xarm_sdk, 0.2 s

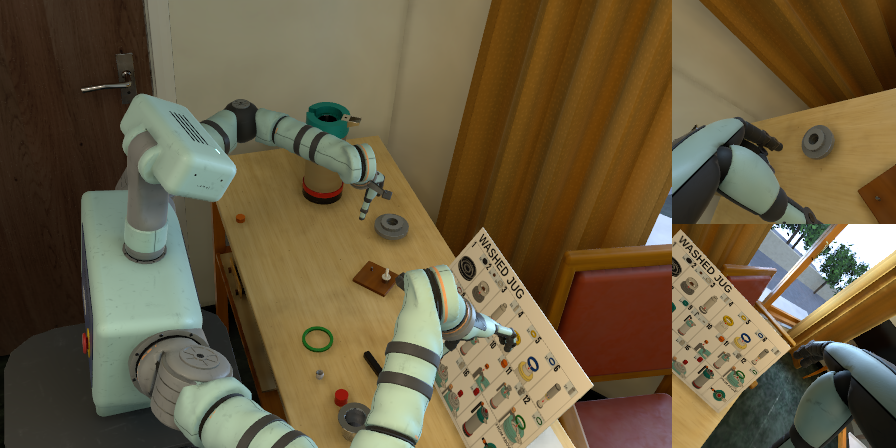R 494 -289 395, 0 1 -100, 100 0 0, 81, tips 13 -26 94, 18 105 94, 3 106 95. L 567 286 210, 0 1 -100, -69 -73 0, 57, tips 12 8 104, 13 -86 105, 5 -37 63. Base. Camera 17 -883 1290, 28 69 -67, 95 -31 7
right.set_servo_cartesian([494.1, -288.5, 395.1, 180.0, -0.3, 90.2])
right.set_gripper_position(850)
right.move_thumb(12.7, -26.4, 93.8)
right.move_index(18.0, 105.3, 94.0)
right.move_middle(3.5, 105.7, 94.8)
left.set_servo_cartesian([567.1, 286.5, 210.4, -179.7, 0.5, -43.4])
left.set_gripper_position(600)
left.move_thumb(12.5, 8.1, 104.0)
left.move_index(12.8, -86.0, 104.9)
left.move_middle(5.0, -36.7, 62.7)
base.move(0.0, 0.0, 0.0)

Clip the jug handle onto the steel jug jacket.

right.set_servo_cartesian([494.2, -288.5, 395.0, 179.9, -0.3, 90.2])
right.move_thumb(12.8, -26.6, 93.7)
right.move_index(18.0, 105.7, 93.9)
right.move_middle(3.4, 106.3, 95.3)
left.set_servo_cartesian([563.3, 236.3, 189.8, -179.6, 0.1, -47.4])
left.set_gripper_position(601)
left.move_thumb(12.5, 7.5, 104.5)
left.move_index(12.8, -86.3, 105.0)
left.move_middle(5.0, -36.0, 62.6)
base.move(0.0, -0.1, 0.0)
